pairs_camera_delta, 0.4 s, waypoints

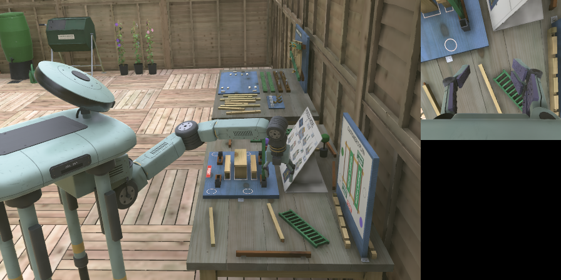R 276 140 1702, 13 75 65, 96 8 -28, 83. Base. Camera 962, -4 -92 -39

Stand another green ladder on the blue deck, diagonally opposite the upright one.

position x=+29 y=+54 z=-45 rotation rx=-15.9 ry=-18.4 rz=-5.8 | base forward=+0 left=+0 turn_left=+0.0
